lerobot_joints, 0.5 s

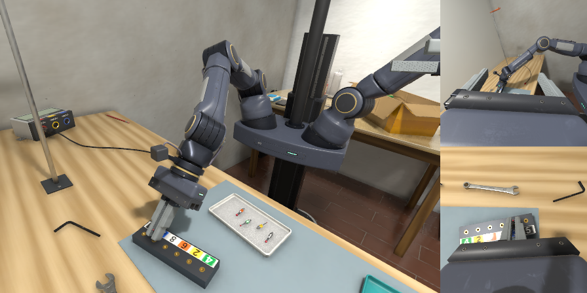R joints -13 73 7 47 118 -38 53, 776 -41 44, 64 -4 -77, -7 -100 0, 6. L joints 68 20 49 84 52 89 58, 456 280 388, 27 -96 -7, -92 -23 -32, 110. Torso joints 463. Camera 994 224 405, -77 -46 -45, -54 84 7
{"right_j1.pos": -12.8, "right_j2.pos": 72.8, "right_j3.pos": 7.1, "right_j4.pos": 47.4, "right_j5.pos": 118.1, "right_j6.pos": -37.5, "right_j7.pos": 53.3, "right_grip.pos": 6, "left_j1.pos": 68.2, "left_j2.pos": 19.6, "left_j3.pos": 48.8, "left_j4.pos": 84.1, "left_j5.pos": 51.9, "left_j6.pos": 89.4, "left_j7.pos": 58.0, "left_grip.pos": 100, "t1.pos": 462.6}

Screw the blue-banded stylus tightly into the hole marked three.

{"right_j1.pos": -20.3, "right_j2.pos": 86.6, "right_j3.pos": 2.1, "right_j4.pos": 21.6, "right_j5.pos": 120.6, "right_j6.pos": -61.7, "right_j7.pos": 71.3, "right_grip.pos": 5, "left_j1.pos": 68.3, "left_j2.pos": 19.5, "left_j3.pos": 48.8, "left_j4.pos": 84.2, "left_j5.pos": 52.0, "left_j6.pos": 89.4, "left_j7.pos": 58.0, "left_grip.pos": 100, "t1.pos": 462.7}
